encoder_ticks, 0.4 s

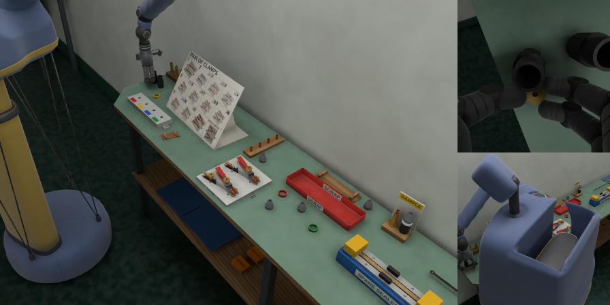R joints 84 34 -126 105 -53 -14 -73, 637 -195 26, 0 0 -100, -64 -77 0, 13, tips 0 -19 158, 15 17 160, -15 16 160. Torso joints 912. Base. Camera -875 -1595 1163, 67 40 -63, 52 -85 2
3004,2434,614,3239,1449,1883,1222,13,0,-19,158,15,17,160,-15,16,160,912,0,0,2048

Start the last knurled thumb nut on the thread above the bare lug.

3032,2453,622,3292,1418,1876,1257,0,0,-15,157,15,13,158,-15,13,159,912,0,0,2048
